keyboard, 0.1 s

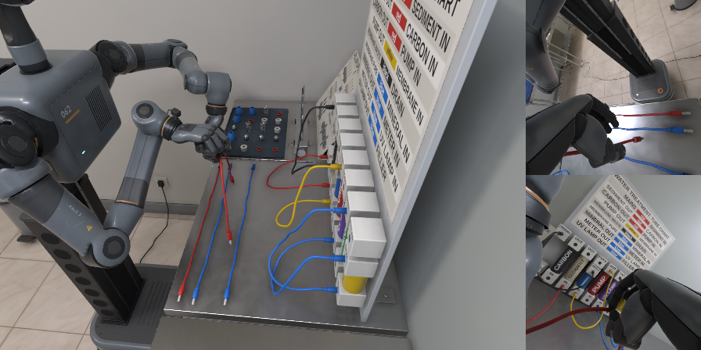R -129 548 694, 54 82 -18, 78 -57 -27, 0, tips 17 35 108, 24 50 109, 6 45 63, -14 43 56. L -158 650 840, 41 91 -6, 78 -32 53, 29, tips 17 -24 124, 26 -70 124, 6 -69 125, -15 -70 121. Base. Camera 791, -2 67 74, 100 3 0

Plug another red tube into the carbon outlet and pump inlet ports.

R> a1 f4 s10 e1 L> f5 s6
